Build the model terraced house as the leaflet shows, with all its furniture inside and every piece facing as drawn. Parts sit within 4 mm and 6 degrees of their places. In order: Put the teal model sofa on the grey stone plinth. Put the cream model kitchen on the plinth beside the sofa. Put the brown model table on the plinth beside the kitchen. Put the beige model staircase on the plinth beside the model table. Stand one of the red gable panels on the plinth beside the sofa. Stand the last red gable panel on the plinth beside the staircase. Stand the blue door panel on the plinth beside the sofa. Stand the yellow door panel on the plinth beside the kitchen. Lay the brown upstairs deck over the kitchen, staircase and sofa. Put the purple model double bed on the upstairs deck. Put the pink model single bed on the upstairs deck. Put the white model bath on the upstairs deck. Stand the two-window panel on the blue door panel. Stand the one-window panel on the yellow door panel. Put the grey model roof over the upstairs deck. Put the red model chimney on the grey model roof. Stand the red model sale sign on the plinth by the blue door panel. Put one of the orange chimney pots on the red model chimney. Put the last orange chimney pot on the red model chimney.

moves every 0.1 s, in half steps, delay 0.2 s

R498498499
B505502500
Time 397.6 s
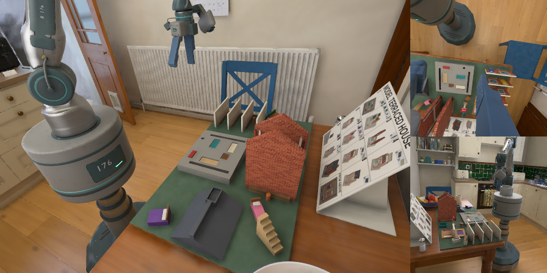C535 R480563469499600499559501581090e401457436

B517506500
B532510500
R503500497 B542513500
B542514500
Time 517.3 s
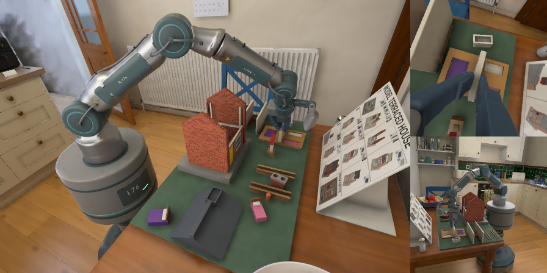C535 R572631439520591537587501450011e475525416

R498442499
R498416499
R498390499
R496376500
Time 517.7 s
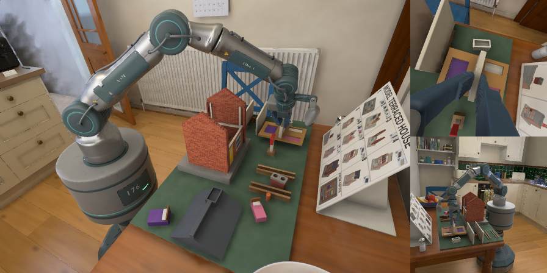C535 R572621439520591537587501450011e472521416

R496368500
R496366500500494500500
R487370501500468500500
R471380502501436498500
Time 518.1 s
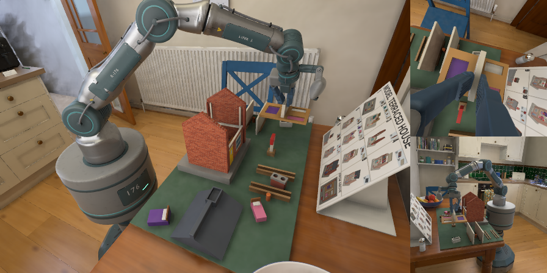C535 R571594439520591537587501451011e466513416

R453400501501414498500
R436416502500404500500
R419434501501400503500
R408444501501398503500
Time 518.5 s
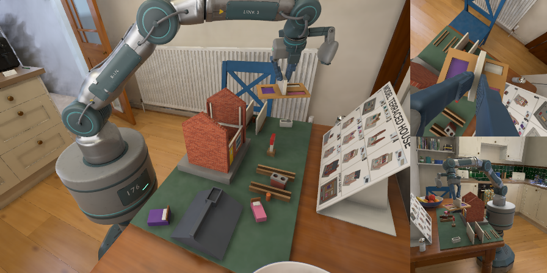C535 R563572439498591542600500505011e469517415

R402456500502398501500
R398464503502398501500
R396470502499398502500
R397476500499398502500
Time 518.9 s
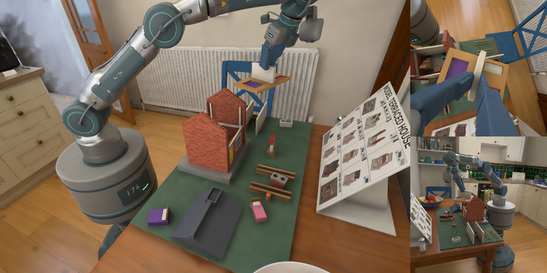C535 R544562439470591530570500571011e469516418

R397480500499398502500
R397482500500398500500
R399484501500398500500
R402486500499398502500
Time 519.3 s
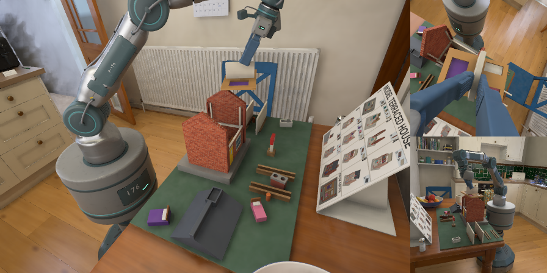C535 R523558439458591502504500600011e456504425

R403490501499400502500
R403492501500400500500
R404492499500398500500
R407492498500398500500
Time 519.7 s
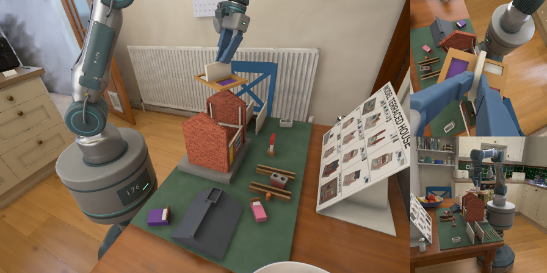C535 R503556439468591472436500577011e433489429

R408496496500400500500
R413496490500402500500
R431496469499402502500
R459496449499402502500
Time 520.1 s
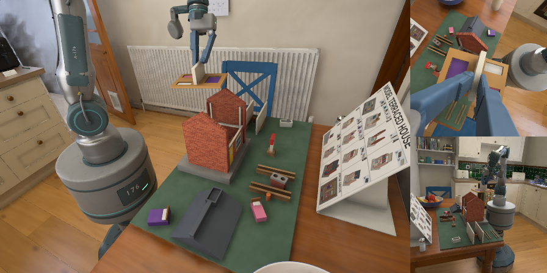C535 R484556438496590458401501512011e403480423

R508498438499402502500
R549498439500404500500
R567500447498412499500
R563504456497426497500
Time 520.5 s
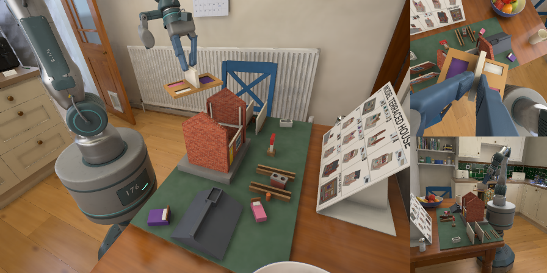C535 R484556426524591466418500443011e383479413

R552510466497444497500
R542516475498462499500
R528520486498478499500
R513522495500488500500
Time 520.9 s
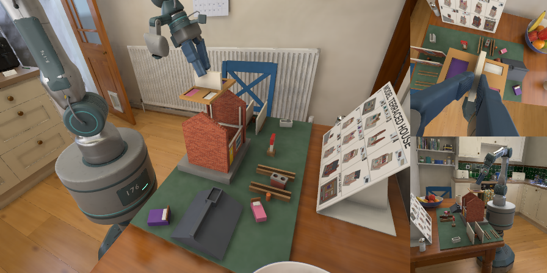C535 R496559418537591479450500413011e382479415

R501516498501494498500
R498508499
R497500501500500500500
R497498501
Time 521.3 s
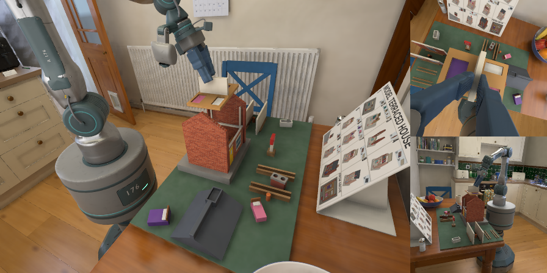C535 R498563418539590481456500410011e383479415

hold
hold
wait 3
R498500499498502499500
R498502499496504500500
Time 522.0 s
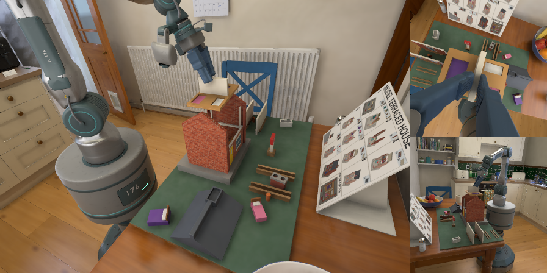C535 R498563418538591481456500410011e383479415

R497504501
R496504500
R496504500
R496504498
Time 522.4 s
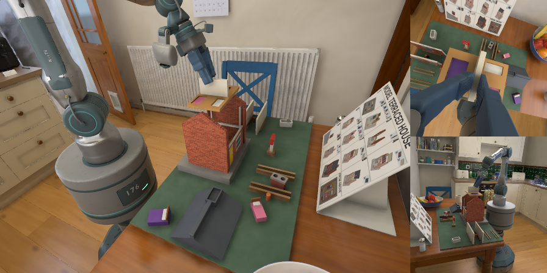C535 R498565418537590479454498411011e384479415

R497506501
R497506501
R497506501
R498504499
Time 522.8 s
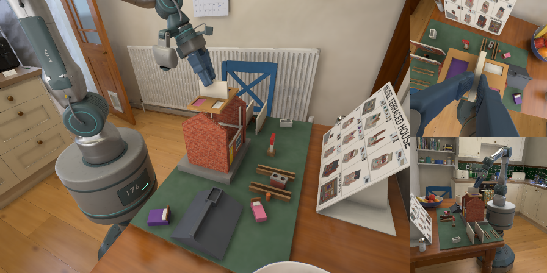C535 R498566418537590479454498411011e385479415

hold
hold
hold
R497502501
R497508501500500500500
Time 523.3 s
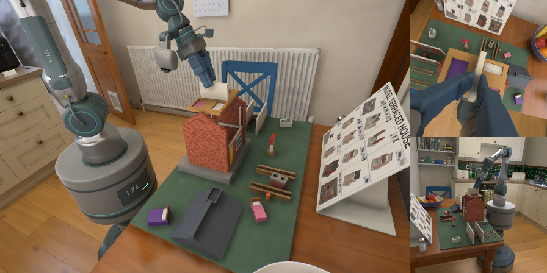C535 R498567417537590479454498411011e385479415

R497516501
R497524501
R496536500
R496546498
